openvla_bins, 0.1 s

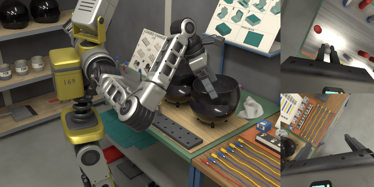R 232 -25 1040, 50 80 32, -19 46 -87, 110. L -293 -175 2231, 21 72 66, 78 28 -55, 17. Base. Camera 954, -2 -88 -47

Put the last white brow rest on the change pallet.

128 128 128 128 128 128 255 128 128 128 128 128 128 0 128 128 128
